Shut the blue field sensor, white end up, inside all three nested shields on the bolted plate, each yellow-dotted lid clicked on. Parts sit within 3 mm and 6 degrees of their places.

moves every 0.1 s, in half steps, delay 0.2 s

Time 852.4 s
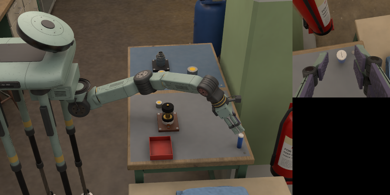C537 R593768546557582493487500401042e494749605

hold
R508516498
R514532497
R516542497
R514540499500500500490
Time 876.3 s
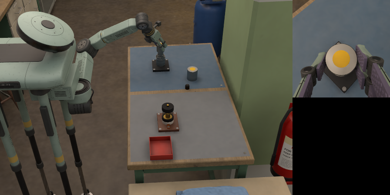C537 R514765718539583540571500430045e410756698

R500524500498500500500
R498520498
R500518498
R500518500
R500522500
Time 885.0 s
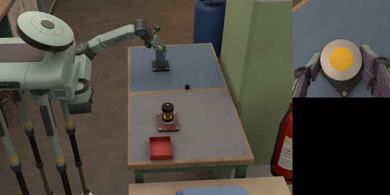C537 R514770718543580542571499430058e407760700

R500506500
R500496498
R500494498
hold
hold
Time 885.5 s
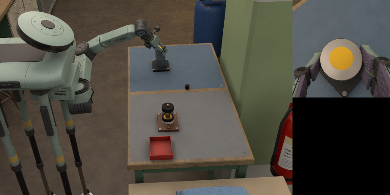C537 R514771718542581542572499430058e408760700

R500496498502500502510
R500496498502500502507
hold
R500500500500500500500
R496492498500500500540
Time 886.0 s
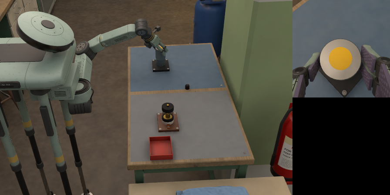C537 R514770718541581542572500430066e408759699

R490472493500500500540
R481448483500500500540
R474428473500500500540
R470418468
R470416468
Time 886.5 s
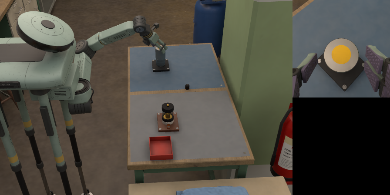C537 R511760715541581542571500430085e407754698

R474430473
R479444479
R487470489
R496488494
hold
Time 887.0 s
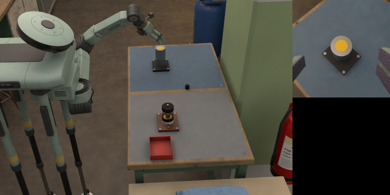C537 R504744709541581542571500430109e406745694

hold
hold
hold
hold
hold
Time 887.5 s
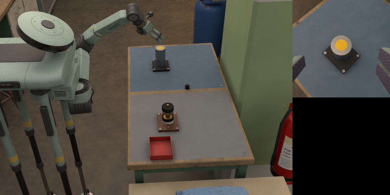C537 R504744708541581542571500430109e406745694

hold
hold
hold
hold
hold
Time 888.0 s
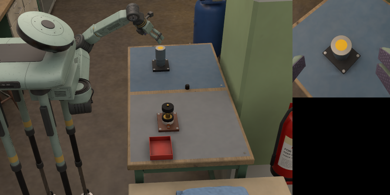C537 R504744708541581542571500430109e406745694

done
